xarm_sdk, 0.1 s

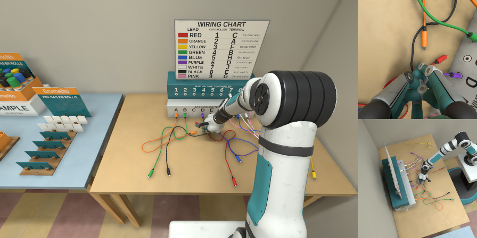R 626 33 861, 30 24 -92, 81 -57 12, 14, tips 0 24 105, 9 -5 149, 3 10 147, 5 -9 126, 23 9 80. Base. Head 0 45. Camera 23 187 1557, 71 0 -71, 0 -100 0
arm.set_servo_cartesian([625.6, 33.0, 861.1, 172.8, -21.3, 57.4])
arm.set_gripper_position(76)
arm.move_thumb(0.0, 24.2, 105.3)
arm.move_index(9.4, -4.9, 149.2)
arm.move_middle(3.0, 10.1, 147.2)
arm.move_ring(5.4, -8.9, 126.5)
arm.move_little(23.0, 9.3, 79.7)
base.move(0.0, 0.0, 0.0)
head.move(0.1, 45.0)

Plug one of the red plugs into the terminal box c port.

arm.set_servo_cartesian([625.9, 28.7, 857.8, 172.5, -20.8, 57.2])
arm.set_gripper_position(111)
arm.move_thumb(0.0, 27.2, 98.4)
arm.move_index(6.5, -2.1, 147.3)
arm.move_middle(4.2, 5.8, 146.0)
arm.move_ring(11.4, -15.8, 113.9)
arm.move_little(20.0, 7.0, 92.5)
base.move(0.1, 0.0, 0.0)
